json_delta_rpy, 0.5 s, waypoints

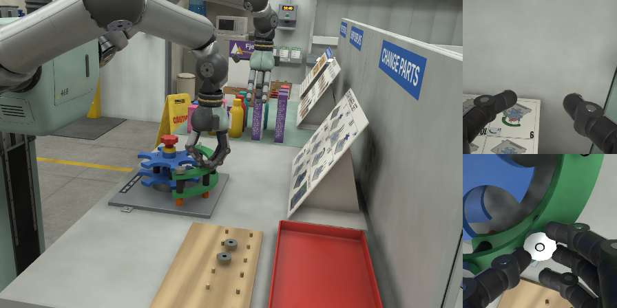R 504 -43 115, 0 0 -100, 88 47 0, 16, tips 0 -16 144, 23 13 146, 0 17 147, -23 5 143. L 589 326 215, 0 -1 -100, 0 100 -1, 41, tips 0 30 145, 23 -102 129, 0 -28 146, -23 -100 131. Base. Camera 704 -1021 495, -13 93 -34, 98 16 6

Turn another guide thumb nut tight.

{"right": {"position": {"x": -0.7, "y": 1.6, "z": 0.3}, "rotation": {"roll": 0.0, "pitch": 0.0, "yaw": -8.9}, "grip": 0.01, "thumb": {"thumb_x": 0.0, "thumb_y": 7.9, "thumb_z": -3.4}, "index": {"index_x": 0.0, "index_y": -3.7, "index_z": -1.4}, "middle": {"middle_x": 0.0, "middle_y": -6.5, "middle_z": -2.8}, "ring": {"ring_x": 0.0, "ring_y": 0.1, "ring_z": 0.0}}, "left": {"position": {"x": -0.2, "y": 0.8, "z": -0.1}, "rotation": {"roll": 0.5, "pitch": 0.4, "yaw": -0.1}, "grip": 0.33, "thumb": {"thumb_x": 0.0, "thumb_y": -0.7, "thumb_z": -0.3}, "index": {"index_x": 0.0, "index_y": 0.6, "index_z": 0.3}, "middle": {"middle_x": 0.0, "middle_y": -0.3, "middle_z": -0.1}, "ring": {"ring_x": 0.0, "ring_y": -3.2, "ring_z": -3.1}}, "base": {"forward": -0.2, "left": 0.4, "turn_left": 0.0}}
